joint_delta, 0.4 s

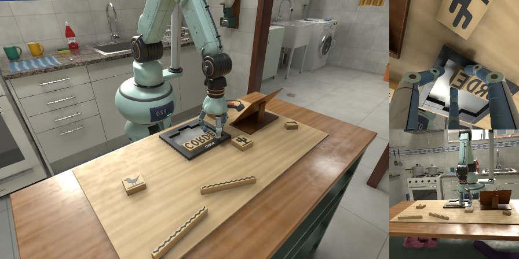R joints 3 28 109 1 35 88, 451 -24 41, 0 0 -100, -3 -100 0, 46, tips 0 -30 146, 28 15 147, -28 15 147. Torso joints 269. Base. Camera 943 -547 496, -64 55 -53, 66 75 -2

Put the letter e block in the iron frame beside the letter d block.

R503503496501500496485t500500500i468496487m531495487 B500500500
